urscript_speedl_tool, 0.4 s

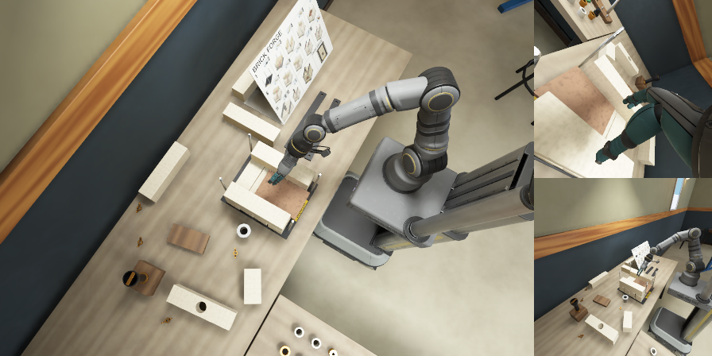R 52 1051 319, -16 98 12, -61 0 -79, 81, tips 13 -11 103, 18 89 104, 3 90 105. Base. Camera 1243, 0 96 27, 100 0 0

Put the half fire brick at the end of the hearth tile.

speedl(in_tool([0.106, 0.212, -0.007, 0.10, 0.17, 0.55]), a=5)
rq_move(0)
set_thumb([0.000, 0.000, 0.000])
set_index([0.000, 0.000, 0.000])
set_middle([0.000, 0.000, 0.000])
set_base([0.000, 0.000, 0.000])
